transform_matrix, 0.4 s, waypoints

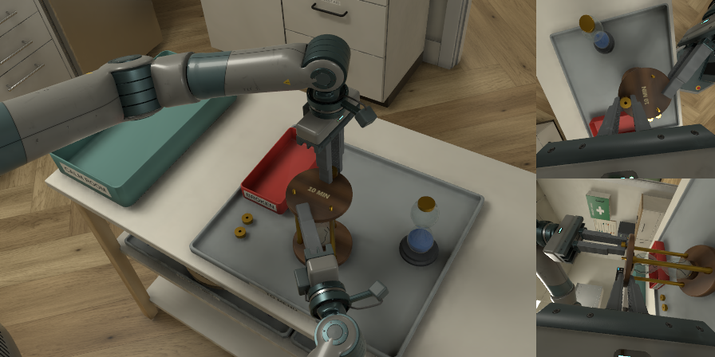R 611 166 183, 36 93 0, 0 0 -100, 10. L 703 205 206, 0 0 -100, -94 -33 0, 23. Base. Camera 309 -376 1015, 27 60 -76, 84 -52 -11
right matrix: 0.932 -0.001 0.363 0.611 -0.363 0.003 0.932 0.166 -0.002 -1.000 0.003 0.183; gripper: 0.010
left matrix: 0.328 -0.945 0.000 0.703 -0.945 -0.328 -0.002 0.205 0.002 0.001 -1.000 0.206; gripper: 0.023
base: 0.000 0.000 0.000

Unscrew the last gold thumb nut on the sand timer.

right matrix: 0.932 -0.004 0.364 0.611 -0.364 0.001 0.932 0.166 -0.005 -1.000 0.000 0.182; gripper: 0.000
left matrix: 0.359 -0.933 -0.001 0.703 -0.933 -0.359 -0.003 0.205 0.002 0.002 -1.000 0.206; gripper: 0.035
